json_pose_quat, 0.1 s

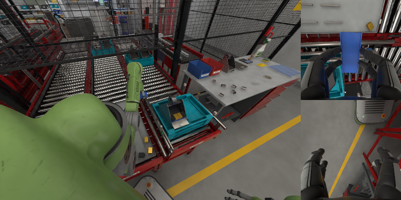R 355 -292 97, 0 0 -100, 0 100 0, 126, tips 18 -74 147, 18 74 147, -18 74 147, -18 -74 147. L 464 516 220, 13 7 -99, 44 89 12, 44, tips 18 29 146, 18 -31 146, -18 -31 146, -18 29 146. Base. Head 43 46. Camera 92 55 769, 51 48 -72, 68 -73 0
{"right": {"position": [0.355, -0.292, 0.097], "rotation": [0.001, 0.000, -1.000, 0.000], "gripper": 0.126, "thumb": [0.018, -0.074, 0.147], "index": [0.018, 0.074, 0.147], "middle": [-0.018, 0.074, 0.147], "ring": [-0.018, -0.074, 0.147]}, "left": {"position": [0.464, 0.516, 0.220], "rotation": [0.055, 0.229, 0.971, 0.048], "gripper": 0.044, "thumb": [0.018, 0.029, 0.146], "index": [0.018, -0.031, 0.146], "middle": [-0.018, -0.031, 0.146], "ring": [-0.018, 0.029, 0.146]}, "base": [0.000, 0.000, 0.000], "head": [0.750, 0.799]}

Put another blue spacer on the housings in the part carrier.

{"right": {"position": [0.354, -0.291, 0.098]}, "left": {"rotation": [0.057, 0.229, 0.971, 0.047], "gripper": 0.030, "thumb": [0.018, 0.018, 0.144], "index": [0.018, -0.016, 0.143], "middle": [-0.018, -0.017, 0.143], "ring": [-0.018, 0.017, 0.143]}}
